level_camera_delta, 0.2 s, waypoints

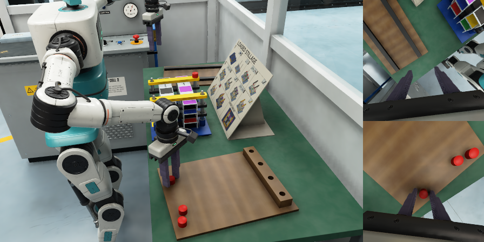R -61 693 722, 0 100 0, -61 0 -80, 39. L -151 501 1480, 0 100 0, -38 0 -92, 68. Base. Camera 1539, -2 55 84, 100 4 0

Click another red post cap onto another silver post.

R500502500500500500500 L500500500 B500500500
